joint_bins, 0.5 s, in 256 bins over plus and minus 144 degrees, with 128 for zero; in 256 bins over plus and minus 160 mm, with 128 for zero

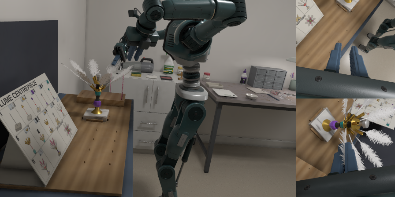R joints 74 44 -86 121 65 -40 -75, 431 8 285, 30 72 -63, 25 57 78, 1. L joints 34 118 -42 95 -33 78 98, 325 490 408, 24 -51 -83, -90 -44 1, 18. Torso joints 490. Base. Camera 318 1445 548, -7 -95 -30, -99 4 11

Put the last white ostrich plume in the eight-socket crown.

127 126 128 126 127 128 128 0 128 128 128 128 128 128 128 42 128 128 128 128
